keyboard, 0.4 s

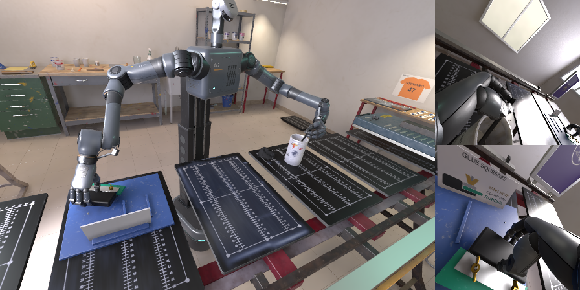R -434 595 571, -4 99 15, -6 15 -99, 46, tips 14 14 124, 26 76 125, 6 77 125, -15 77 121. L 520 443 957, -90 24 -38, -41 -14 90, 0, tips 17 -39 124, 24 -54 124, 6 -52 125, -14 -43 56. Base. Camera 648, 4 50 86, 100 -8 0

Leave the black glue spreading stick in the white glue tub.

R> d2 f24 w1 x15 L> d5 f11 s12 i6 j3
